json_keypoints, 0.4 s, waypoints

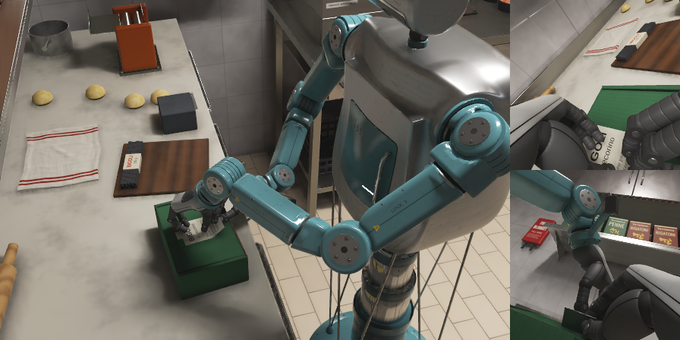R 452 -90 96, 77 49 -40, 50 -8 86, 0, tips 16 41 123, 19 51 124, 5 53 124. L 505 -88 97, -9 -8 -99, -81 58 3, 30, tips 15 -24 124, 21 -69 126, 4 -69 125. Base. Camera 663 835 987, -25 -74 -62, -94 34 -3
{"right": {"points": [358.6, -148.7, 144.2, 446.6, -89.3, 87.3, 456.6, -90.8, 104.6], "thumb": [15.6, 40.9, 123.0], "index": [18.9, 50.9, 123.7], "middle": [4.6, 52.5, 124.3]}, "left": {"points": [516.3, -78.3, 216.3, 485.1, -73.5, 97.8, 525.8, -102.6, 96.5], "thumb": [15.0, -24.2, 124.4], "index": [20.8, -69.4, 125.6], "middle": [4.2, -69.4, 125.3]}, "base": [0.0, 0.0, 0.000]}

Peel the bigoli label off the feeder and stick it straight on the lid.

{"right": {"points": [358.6, -148.8, 144.4, 446.6, -89.4, 87.6, 456.5, -91.0, 104.8], "thumb": [18.3, 54.0, 117.9], "index": [20.3, 40.0, 118.1], "middle": [4.7, 48.3, 122.2]}, "left": {"points": [507.8, -71.1, 207.2, 483.2, -72.1, 87.0, 524.6, -100.9, 89.4], "thumb": [14.9, -24.0, 124.5], "index": [20.8, -69.7, 125.9], "middle": [4.1, -69.7, 125.7]}, "base": [0.0, -0.2, 0.000]}
